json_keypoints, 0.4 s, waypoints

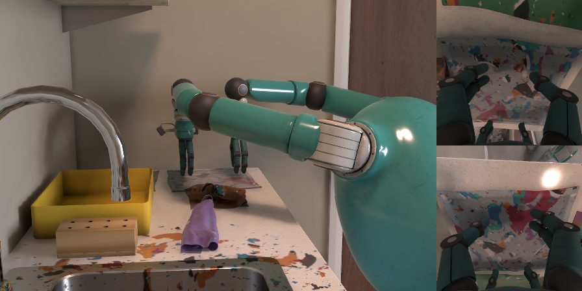R 523 -2 43, -2 1 -100, -75 66 2, 69, tips 0 -44 146, 12 43 147, -12 43 147. L 632 118 43, -1 0 -100, 74 -67 -1, 69, tips 0 44 145, 12 -42 146, -12 -42 147. Base. Camera -451 1310 412, 61 -77 -18, -78 -62 -1
{"right": {"points": [524.9, -3.4, 162.8, 556.1, -31.4, 41.9, 489.5, 27.8, 43.8], "thumb": [0.0, -43.5, 145.5], "index": [11.5, 42.8, 146.7], "middle": [-11.5, 42.7, 146.9]}, "left": {"points": [632.8, 117.3, 162.7, 665.1, 88.0, 42.4, 599.1, 147.6, 43.1], "thumb": [0.0, 43.6, 145.3], "index": [11.5, -42.4, 146.5], "middle": [-11.5, -42.5, 146.5]}, "base": [0.0, 0.0, 0.000]}

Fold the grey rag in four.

{"right": {"points": [524.8, -3.2, 139.9, 556.2, -31.6, 19.0, 489.0, 27.8, 20.9], "thumb": [0.0, -43.8, 145.5], "middle": [-11.5, 43.0, 146.9]}, "left": {"points": [632.8, 117.5, 140.2, 665.1, 88.2, 19.9, 599.2, 147.9, 20.5], "thumb": [0.0, 43.8, 145.3], "index": [11.5, -42.8, 146.5], "middle": [-11.5, -42.8, 146.5]}}
